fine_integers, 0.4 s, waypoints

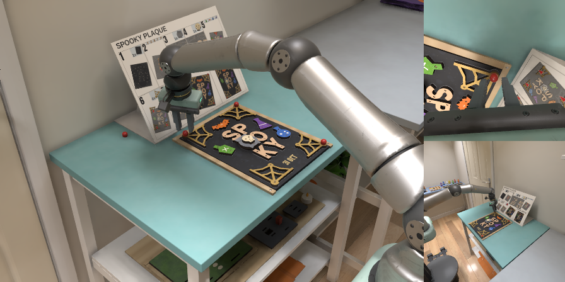R 753 -145 847, 8 -17 -98, 90 43 0, 26. Base. Camera -43 602 1537, 56 -61 -56, -74 -67 -1
75295,-14492,84727,15925,25158,-1572,2578,0,0,0

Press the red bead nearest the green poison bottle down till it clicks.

75249,-14427,84747,16776,26549,-34,0,-2,-8,1
